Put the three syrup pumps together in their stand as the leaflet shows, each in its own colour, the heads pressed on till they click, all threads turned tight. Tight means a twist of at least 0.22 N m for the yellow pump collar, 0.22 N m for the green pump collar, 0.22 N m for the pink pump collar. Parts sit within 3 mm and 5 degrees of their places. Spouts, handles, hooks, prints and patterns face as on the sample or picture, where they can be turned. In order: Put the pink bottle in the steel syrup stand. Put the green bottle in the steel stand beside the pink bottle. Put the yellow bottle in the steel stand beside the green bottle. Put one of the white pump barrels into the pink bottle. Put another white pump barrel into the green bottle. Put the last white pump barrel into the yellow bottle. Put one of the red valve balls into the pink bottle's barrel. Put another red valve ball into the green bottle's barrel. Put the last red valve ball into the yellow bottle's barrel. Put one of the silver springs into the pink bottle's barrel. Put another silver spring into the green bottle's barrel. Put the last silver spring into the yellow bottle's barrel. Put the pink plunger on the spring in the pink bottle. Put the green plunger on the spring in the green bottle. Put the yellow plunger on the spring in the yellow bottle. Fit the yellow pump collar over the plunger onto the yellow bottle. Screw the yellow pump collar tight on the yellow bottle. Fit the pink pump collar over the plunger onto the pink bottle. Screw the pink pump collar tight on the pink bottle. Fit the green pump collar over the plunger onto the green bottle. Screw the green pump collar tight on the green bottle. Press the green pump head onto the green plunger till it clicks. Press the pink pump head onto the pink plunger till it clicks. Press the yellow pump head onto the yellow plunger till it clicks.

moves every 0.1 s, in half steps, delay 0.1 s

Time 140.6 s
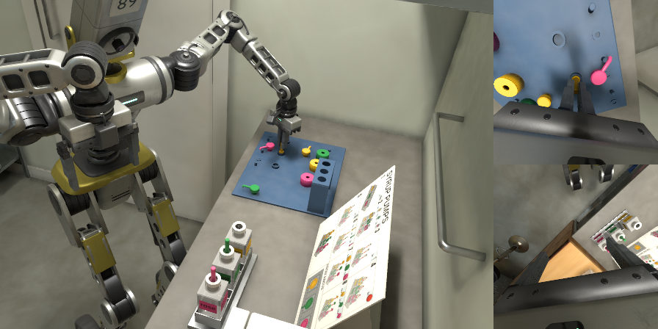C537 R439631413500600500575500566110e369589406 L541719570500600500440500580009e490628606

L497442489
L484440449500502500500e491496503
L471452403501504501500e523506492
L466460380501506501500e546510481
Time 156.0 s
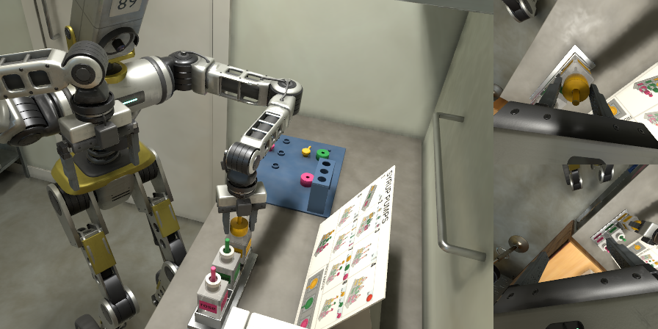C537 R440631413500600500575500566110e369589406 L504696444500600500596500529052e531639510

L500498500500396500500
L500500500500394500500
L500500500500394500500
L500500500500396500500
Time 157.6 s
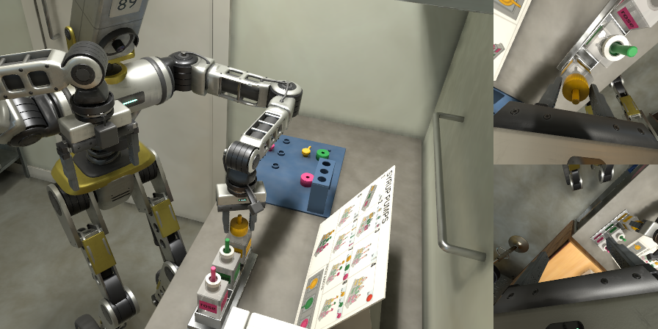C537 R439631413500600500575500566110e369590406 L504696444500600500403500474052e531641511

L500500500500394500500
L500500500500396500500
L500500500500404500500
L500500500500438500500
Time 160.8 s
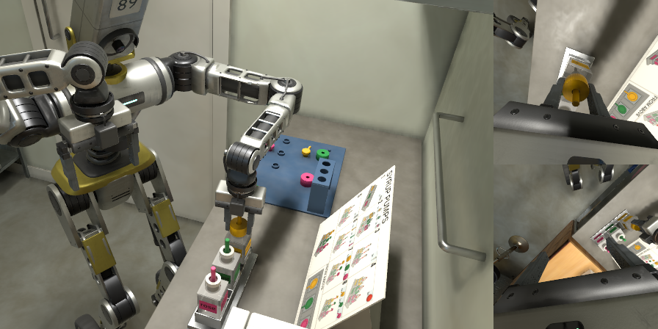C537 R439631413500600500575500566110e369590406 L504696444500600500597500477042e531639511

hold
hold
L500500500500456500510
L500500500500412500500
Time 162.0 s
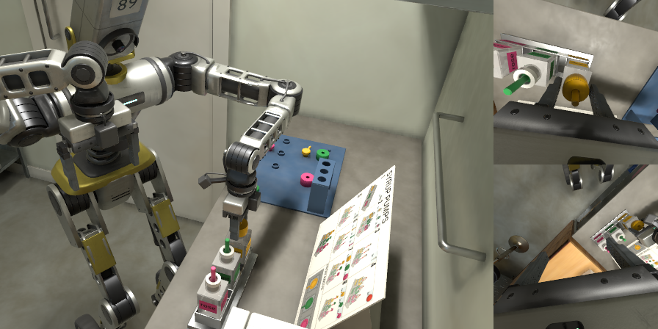C537 R439631413500600500575500566110e369590406 L504696444500600500523500597052e531640511

L500500500500396500500
L500500500500394500500
L500500500500394500500e500496500
L500500500500394500500
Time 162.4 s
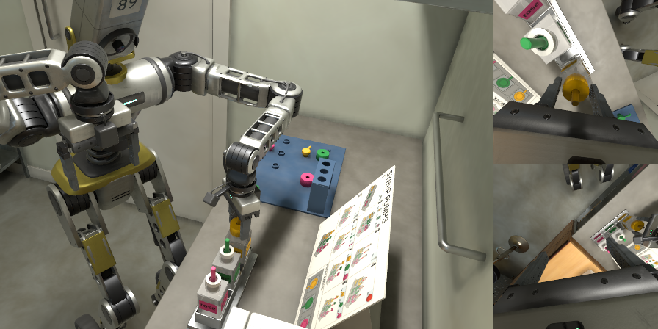C537 R439631413500600500575500566110e369590406 L504696444500600500448500585052e531641511

L500500500500394500500
L500502500500394500500
L500500500500394500500
L500500500500394500500
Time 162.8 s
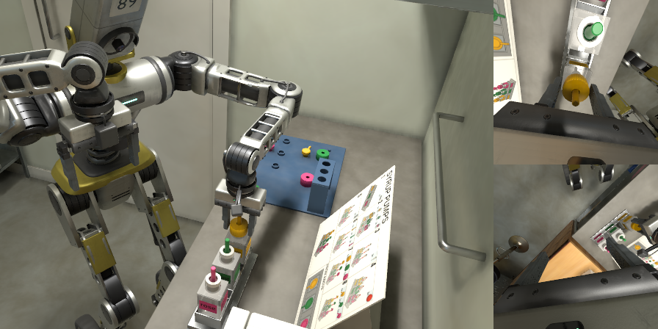C537 R439631413500600500575500566110e369589406 L504697444500600500403500523052e531641511

L500500500500396500500
L500500500500396500500
L500500500500394500500
L500500500500394500500
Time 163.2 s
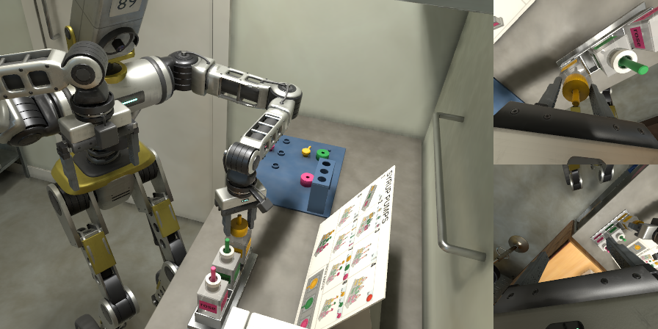C537 R439631413500600500575500566110e369589406 L504696444500600500415500448052e531642511

L500500500500394500500e500500500
L500500500500402500500
L500500500500438500500
L500500500500484500486
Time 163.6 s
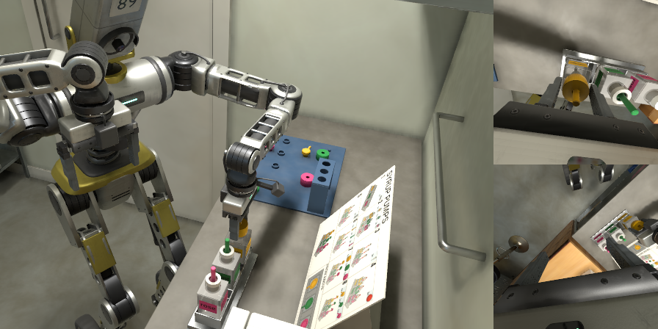C537 R439631413500600500575500566110e369589406 L504696444500600500471500404052e531643511

L500500500500540500500
L500500500500584500500
L500500500500602500500
L500500500500606500500
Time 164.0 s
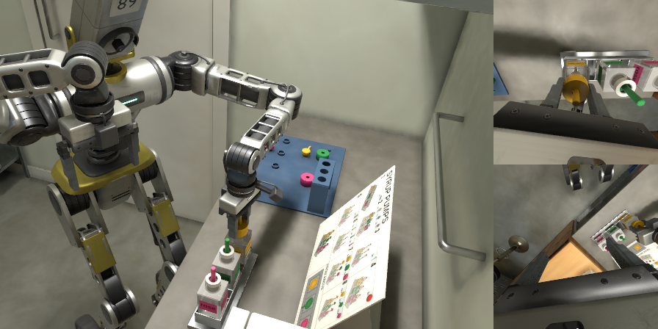C537 R439631413500600500575500566110e369589406 L504697444500600500439500421043e531643511

L500500500500606500493
L500500500500606500504
L500500500500606500500
L500500500500606500500
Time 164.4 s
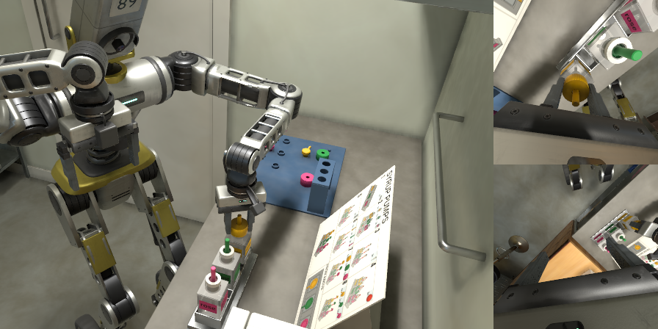C537 R439631413500600500575500566110e369589406 L504697444500600500401500488043e531642511

L500500500500606500500e501492501
L500500500500606500500
L500500500500606500500
L500500500500604500500
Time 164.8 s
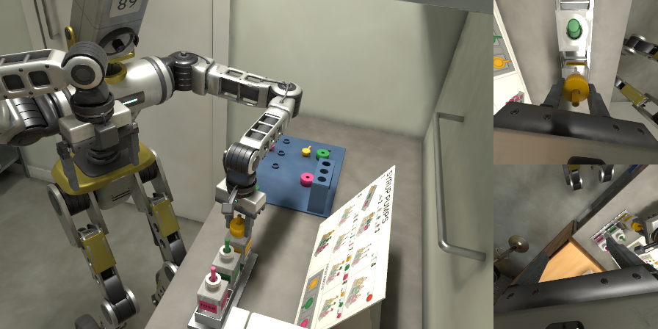C537 R439631413500600500575500566110e369590406 L504697444500600500421500561043e531641511

L500500500500604500500
L500500500500606500500
L500500500500606500500
L500500500500606500500
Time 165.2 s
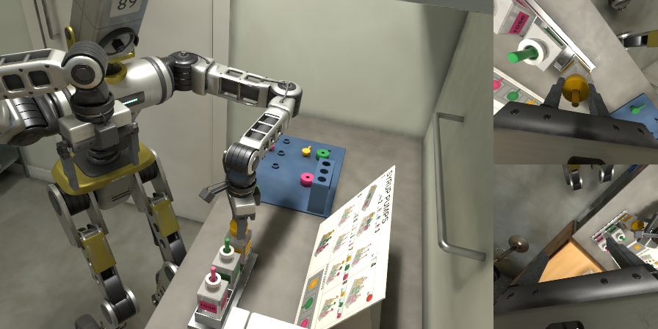C537 R439631413500600500575500566110e369589406 L504697444500600500487500599043e531641511

L500500500500606500500
L500500500500606500500e501488501
L500500500500606500500
L500500500500606500500
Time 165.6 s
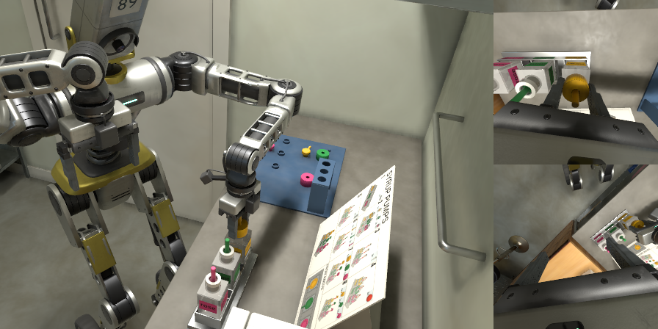C537 R439631413500600500575500566110e369590406 L504697444500600500561500579043e531640511

L500500500500606500500
L500500500500606500500
L500500500500606500500
L500500500500598500500
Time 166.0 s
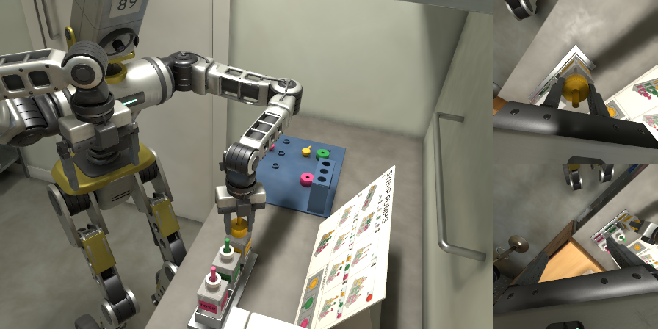C537 R439631413500600500575500566110e369590406 L504697444500600500599500513043e531639511

L500500500500562500500
hold
L500500500500504500500
hold
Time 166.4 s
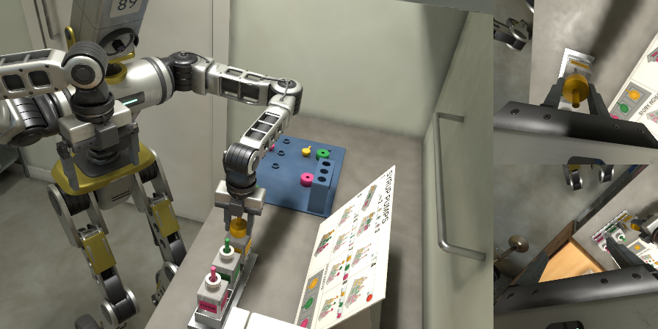C537 R439631413500600500575500566110e369590406 L504697444500600500597500476043e531639511

hold
L500500500500456500510
L500500500500412500500
L500500500500396500500
L500500500500396500500
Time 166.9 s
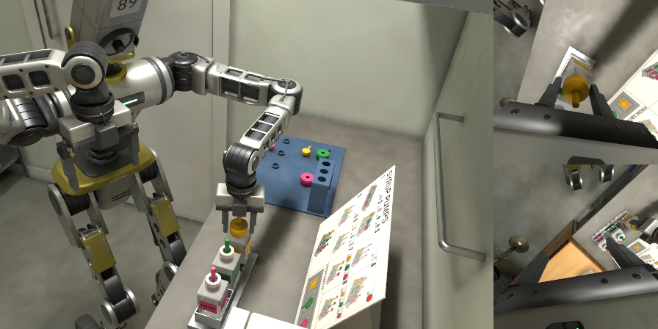C537 R439631413500600500575500566110e369590406 L504697444500600500600500507053e531640511

L500500500500394500500
L500502500500394500500e500498500
L500502500499394501500
L500500500499396501500
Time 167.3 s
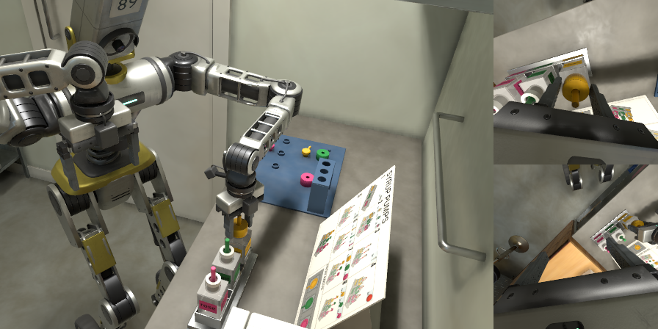C537 R439631413500600500575500566110e369589406 L504697444500600500566500575053e531640511

L500500500500396500500
L500500500500394500500
L500500500500394500500
L500500500500394500500
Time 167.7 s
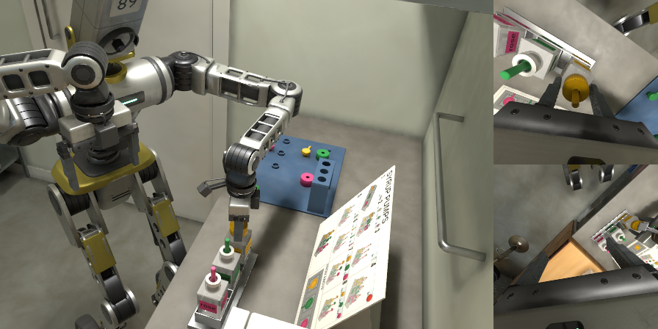C537 R439631412500600500575500566110e369589406 L504697444500600500494500600053e531641511

L500500500500394500500
L500500500500394500500e500498500
L500500500500396500500
L500500500500396500500
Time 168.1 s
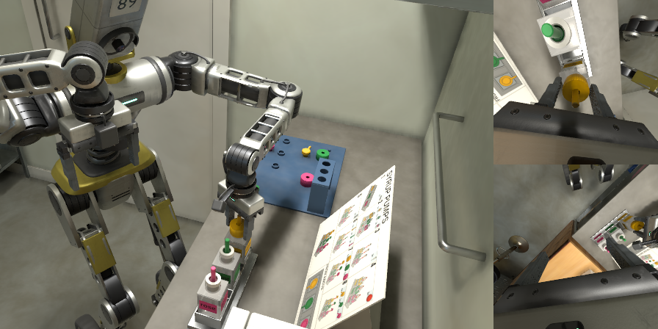C537 R439631413500600500575500566110e369589406 L504697444500600500425500566053e531641511

L500500500500394500500
L500500500500394500500
L500500500500394500500
L500500500500394500500
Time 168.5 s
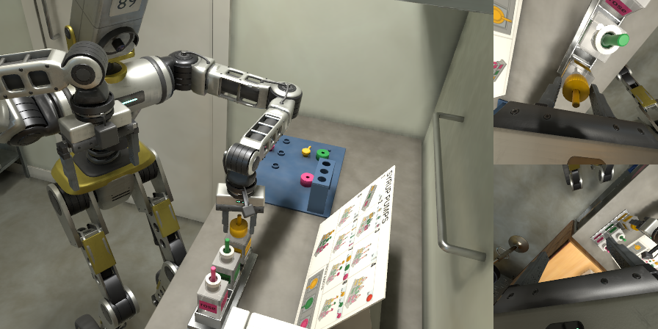C537 R439631413500600500575500566110e369589406 L504697444500600500400500494053e531642511

L500500500500396500500
L500500500500396500500e501494501
L500500500500394500500
L500498500500402500500
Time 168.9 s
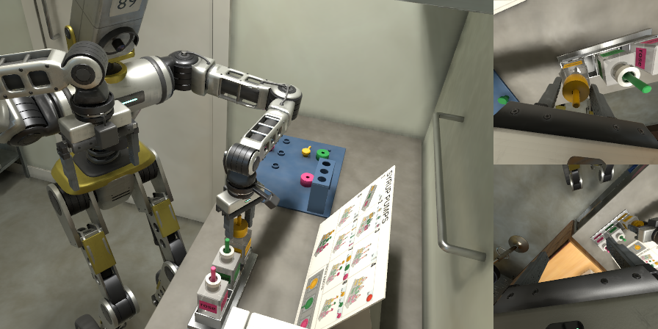C537 R439631413500600500575500566110e369589406 L504697444500600500433500426053e531643511

L500500500500438500500
L500500500500484500485
L500500500500538500500
L500500500500580500500
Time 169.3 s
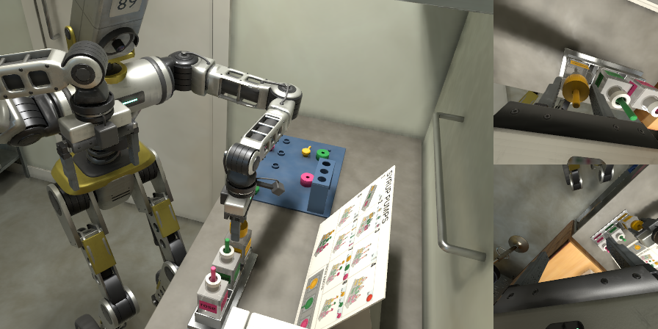C537 R439631413500600500575500566110e369589406 L504697444500600500473500404047e531643511

L500500500500598500500
L500500500500602500500
L500500500500602500493
L500500500500602500500
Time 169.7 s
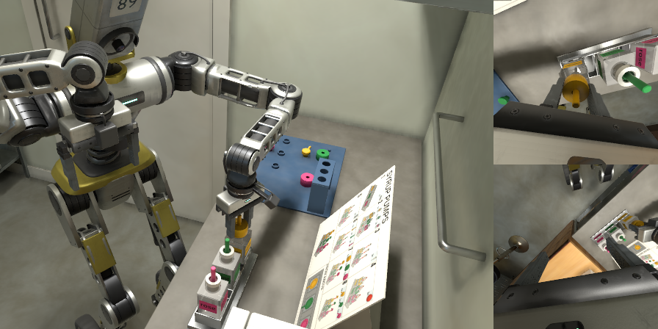C537 R439631413500600500575500566110e369589406 L504697444500600500420500440043e531642511

L500500500500600500504
L500500500500600500500
L500500500500602500500
L500500500500602500500
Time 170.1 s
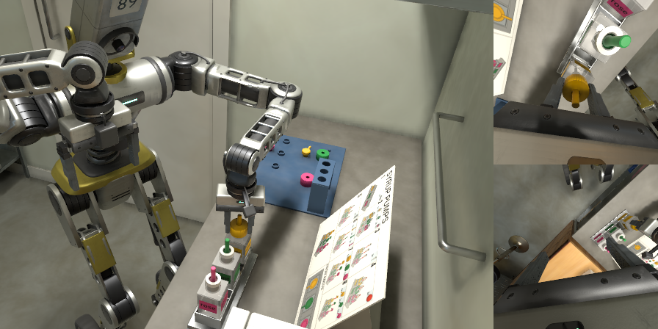C537 R439631413500600500575500566110e369589406 L504697444500600500401500511043e531642511

L500500500500602500500
L500500500500602500500
L500500500500602500500
L500500500500602500500
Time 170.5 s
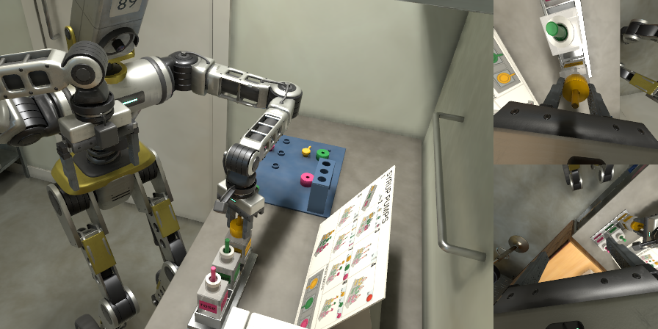C537 R439631413500600500575500566110e369589406 L504697444500600500435500576043e531642511

L500500500500600500500e501490501
L500500500500600500500
L500500500500602500500
L500500500500602500500
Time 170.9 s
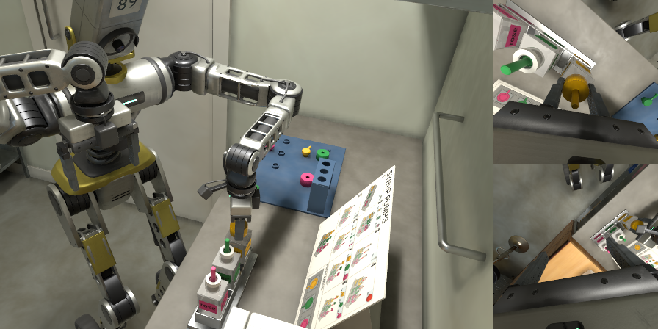C537 R439631413500600500575500566110e369590406 L504697444500600500505500600043e531640511

L500500500500602500500
L500500500500600500500
L500500500500596500500
L500500500500590500500
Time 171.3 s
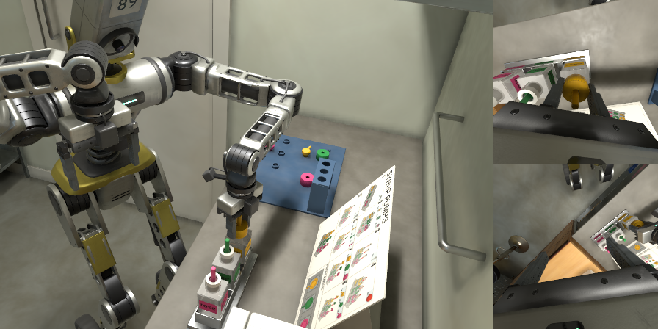C537 R439631413500600500575500566110e369590406 L504698444500600500572500570043e531640511

L500500500500578500500
L500500500500564500500
L500500500500540500500
hold
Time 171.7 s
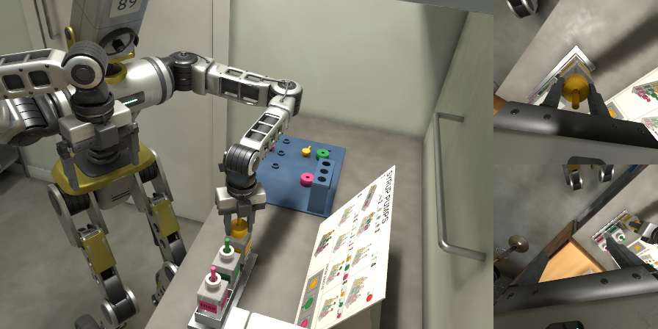C537 R439631413500600500575500566110e369590406 L504698444500600500598500521044e531640511

hold
L500500500500504500511
hold
L500500500500502500500
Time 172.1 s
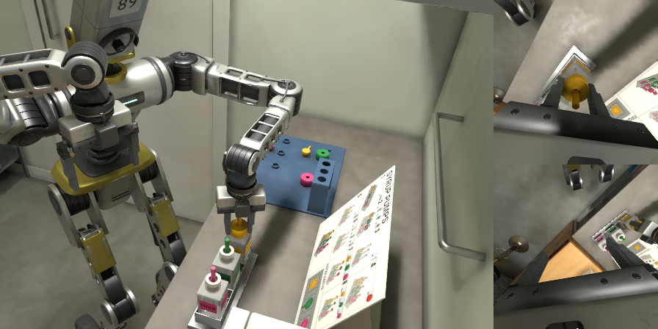C537 R439631413500600500575500566110e369590406 L504698444500600500599500514045e531640511

hold
L500496500
L500474500
L501448501500500500504
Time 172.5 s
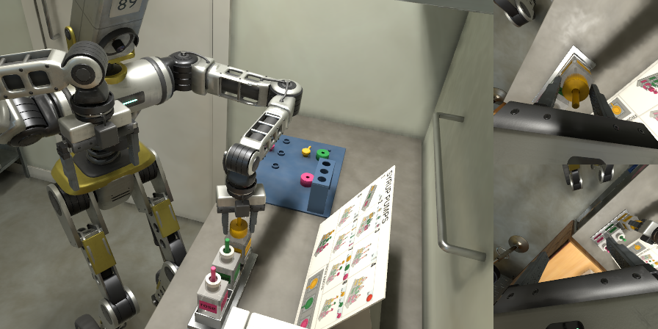C537 R439631413500600500575500566110e369590406 L504697444500600500599500513054e531640511

L504432507499498499500
L511430517497492500500
L530450546496478498500e517474556
L549480575493466496500e524486591
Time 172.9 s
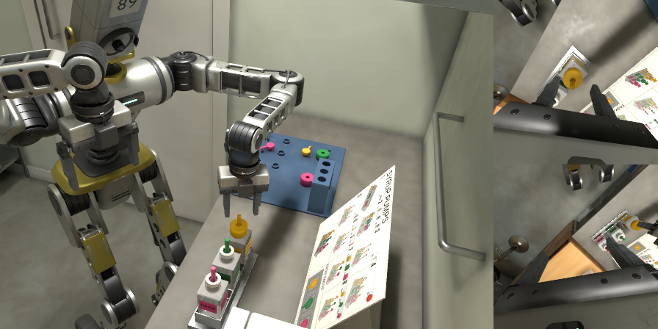C537 R439631412500600500575500566110e369590406 L505683447500600498598500517058e532634513

L563512595492460494500e522504615
L567530599492458491500e513512623
L569538600492456491500
L566540600492456491500
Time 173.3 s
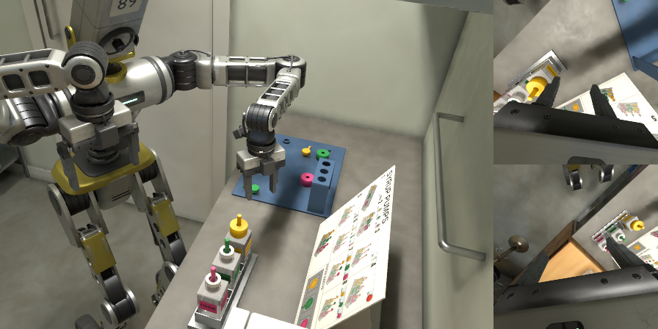C537 R440631413500600500575500566110e369589406 L519686467507599493589497546058e536634536

L567540602493456490500
L567538602493456490500
L567538602492456491500
L567540602492456491500
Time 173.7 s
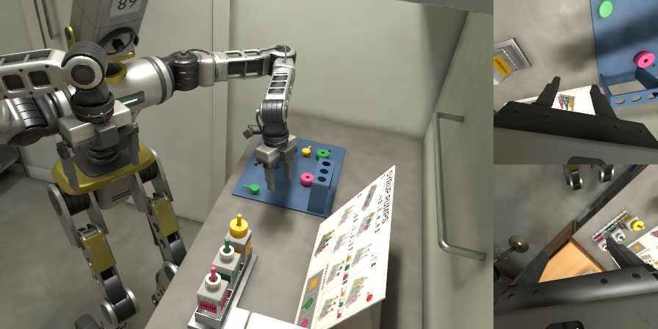C537 R439631413500600500575500566110e369589406 L533694489517598491568495573058e532637563

L569540603492456491500
L569538603493456490500
L569536603493456490500
L566538600492456491500
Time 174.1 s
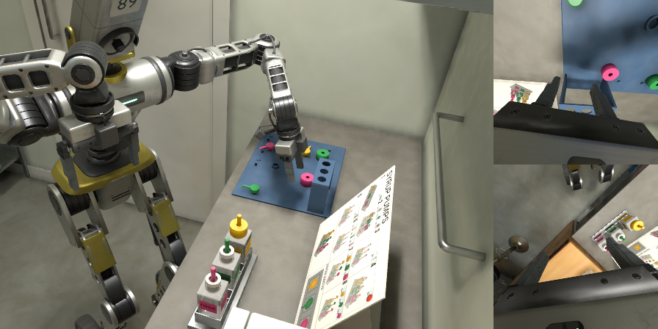C537 R439631413500600500575500566110e369589406 L548703511526596492541497591058e520637584

L559538587492462491500
L547536569495468491500e475498526
L533540540497482494500e494504508
L520542515499494499500e510506493
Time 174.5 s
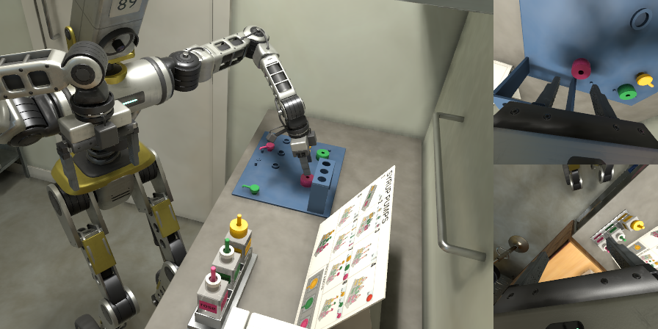C537 R439631413500600500575500566110e369590406 L559711529534594495515500599058e511635593

L510528502e509502492
Le504502496
hold
hold
hold
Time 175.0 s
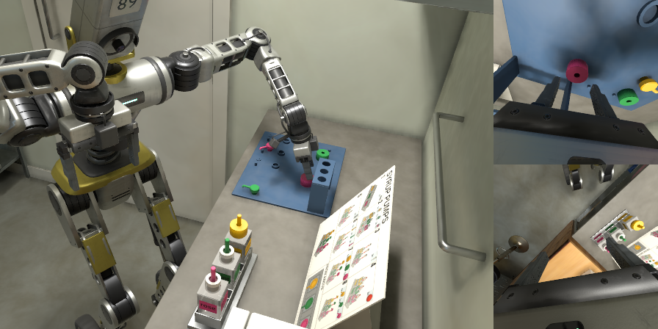C537 R439631413500600500575500566110e369590406 L561716530534594495514500599058e512636592

hold
L499524499
L499546499
L499548501
L499536501
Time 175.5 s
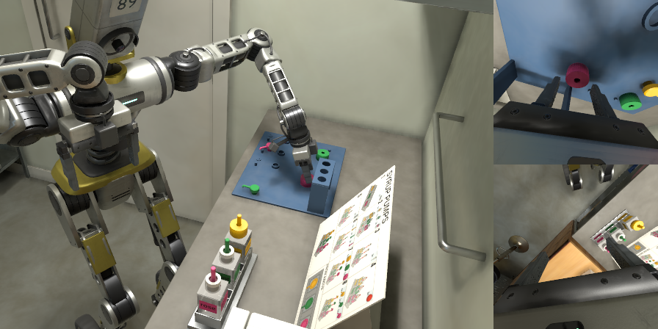C537 R439631413500600500575500566110e369590406 L561721529534594495514500599058e514636590

L499520501
L500508500
hold
L500500500500500500480
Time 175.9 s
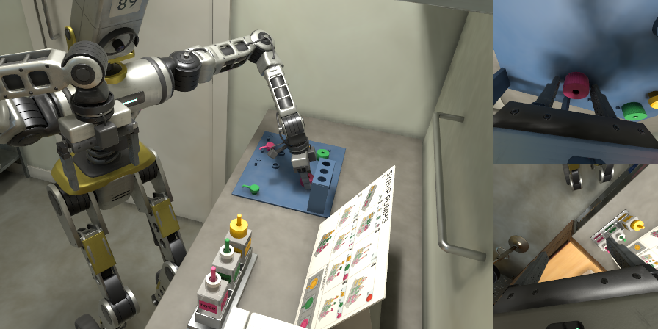C537 R439631413500600500575500566110e369589406 L561726530534594495514500599058e516637588

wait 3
L500498500500500500493
hold
hold
L500500500500500500504
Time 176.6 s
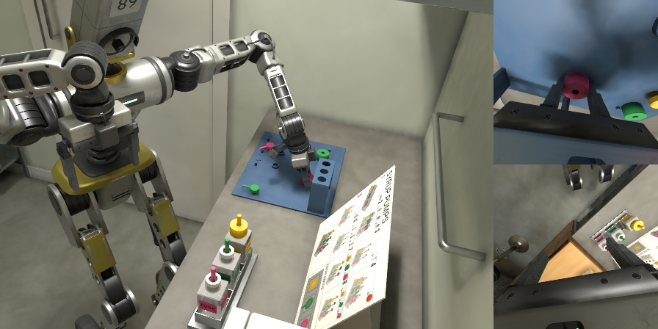C537 R439631413500600500575500566110e369589406 L561726530534594495514500599043e516637589

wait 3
L493476501
L484452501500496500500
L475446485500482500500
L470456465500466500500
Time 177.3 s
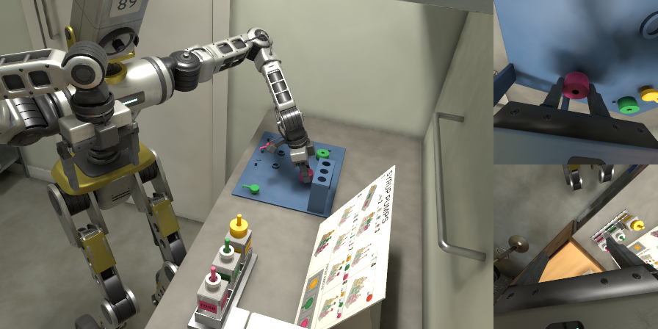C537 R439631413500600500575500566110e369589406 L558719530534594496511500599043e514636591

L464462443500450500500
L459464428500440500500
L455462421500434500500
L454462420500432500500e563508398
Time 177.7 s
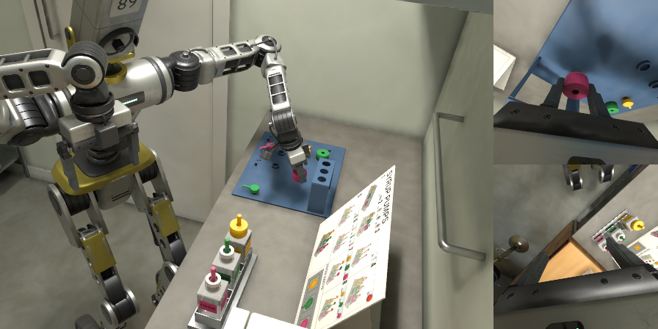C537 R439631413500600500575500566110e369589406 L550710517533594509473501596043e521638583

L455464421501432501500
L455462421500432500500
L452462421500432500500
L454462420500432500500
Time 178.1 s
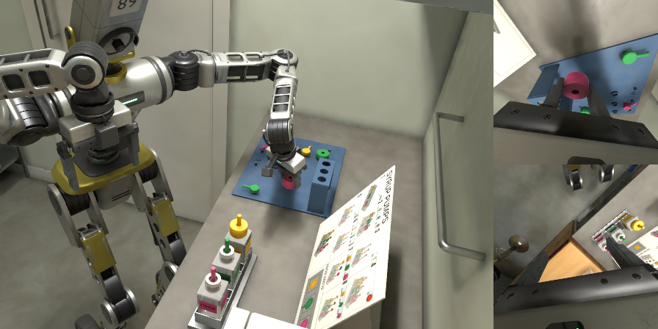C537 R440631413500600500575500566110e369589406 L540702499525594524430500571043e532640560

L452464418500432500500
L449464418500432500500e508474398
Re499500501 L449462418500434500500e498452402
L454460417499432499500e491446409
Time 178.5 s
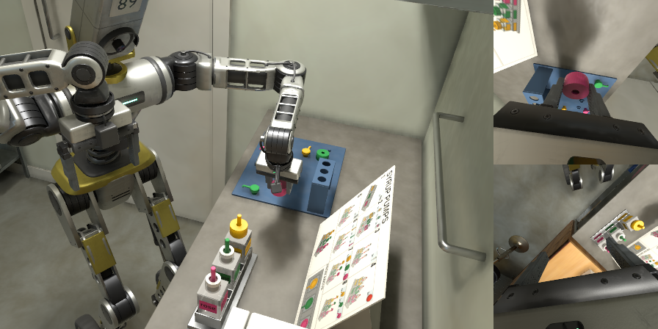C537 R440631413500600500575500566110e369589406 L530694482510594533404500529043e536638537

L452464416499432499500e485464415
L452464416500432500500e482480426
L452464416500434500500e479488432
L451462414499434499500
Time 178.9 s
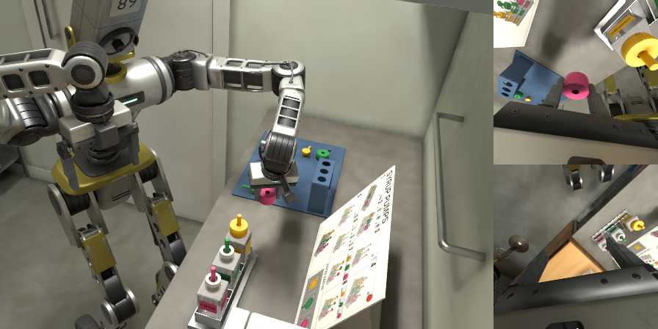C537 R439631413500600500575500566110e369589406 L520686463493594534402500479043e533630518

L451466414499432499500
L452472416500432500500
L454478414499434501500
L452484410497434500500
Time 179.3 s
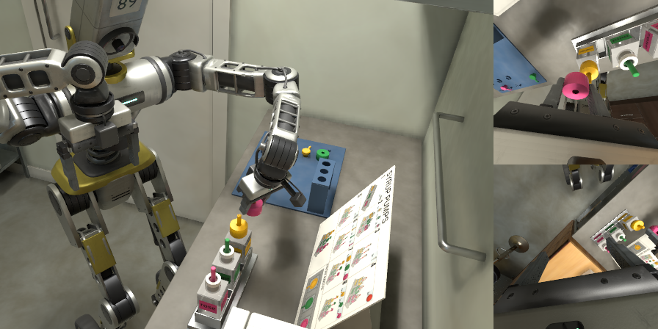C537 R439631413500600500575500566110e369589406 L509679445477594527425500434043e528628503

L452490410499432499500
L454492409500432500500
L455494410500434500500
L457496411500434500500
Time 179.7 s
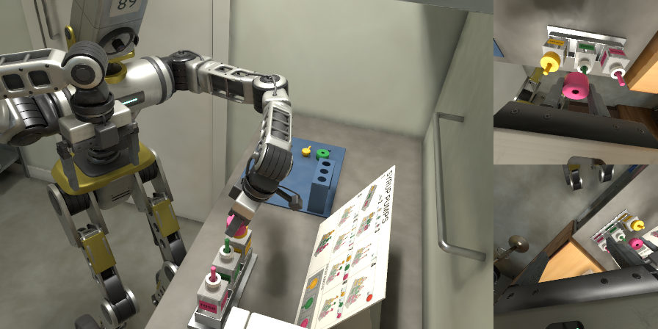C537 R439631413500600500575500566110e369589406 L499677425467594512466500406043e520627492

L457496411499434499500
L461498416499438499500
L472504439499454499500
L484508463500472500500
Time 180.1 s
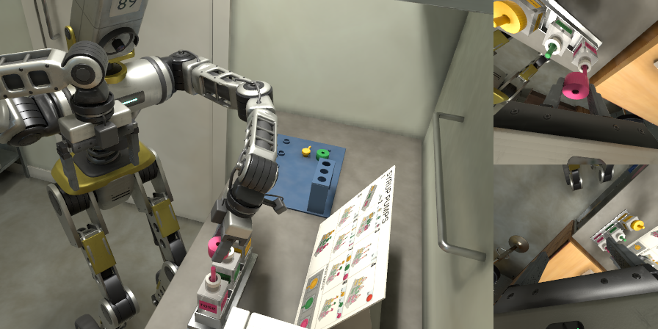C537 R439631412500600500575500566110e369589406 L491676406466594497511501401043e510627481

L493506484499486501500
hold
hold
hold
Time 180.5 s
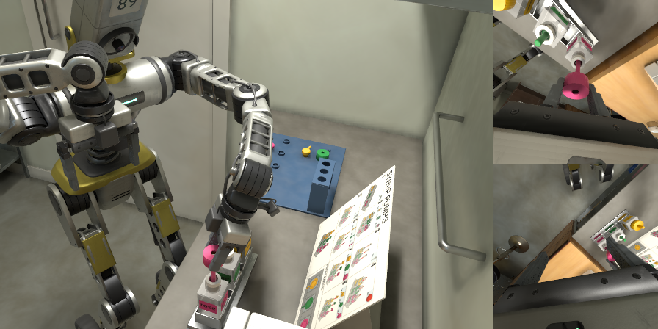C537 R439631413500600500575500566110e369589406 L489677403466594493520500402043e508628479

L500522500
L500542500
L501550501
L501546501
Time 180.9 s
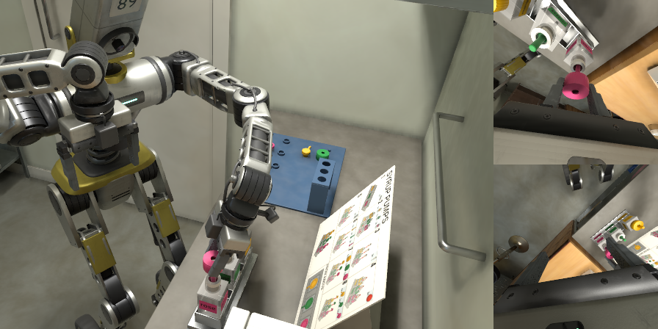C537 R439631413500600500575500566110e369589406 L489683403466594493520500402043e508630479

L500542500
L500538500
L500536500
L500530500
